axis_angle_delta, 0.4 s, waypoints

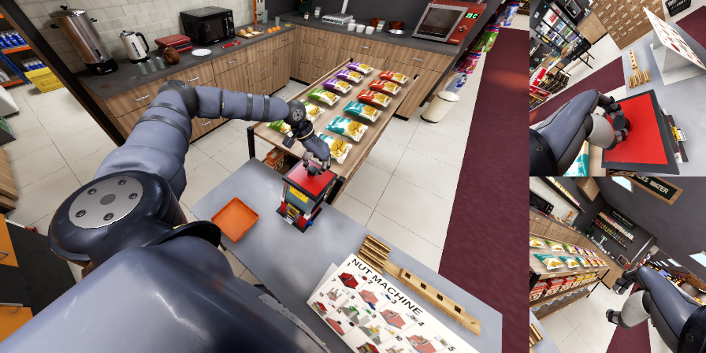R 460 -369 560, 51 24 -82, 75 34 57, 37, tips 15 20 124, 23 73 125, 6 73 126, -10 40 66, -21 39 60. L 541 185 331, 0 0 -100, -30 95 0, 23, tips 16 -28 124, 24 -66 125, 6 -66 125, -10 -42 56, -22 -42 51. Base. Head 40 52. Camera 108 49 825, 47 40 -79, 65 -76 0

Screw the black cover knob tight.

right position: 0.0 -0.1 0.0; rotation: 0.95 0.27 0.17 0.1; thumb: -0.1 0.0 0.0; index: 0.0 0.0 0.0; middle: 0.0 0.0 0.0; ring: 0.0 0.0 0.0; little: 0.0 0.0 0.0
left position: 0.0 -0.1 0.1; rotation: 0.00 0.01 -1.00 47.3; gripper: 0.8; thumb: -0.1 -2.1 -0.7; index: -0.2 1.1 -0.3; middle: 0.0 0.9 -0.3; ring: 0.0 0.0 0.0; little: 0.1 0.0 0.0
base: 0.0 0.0 0.0
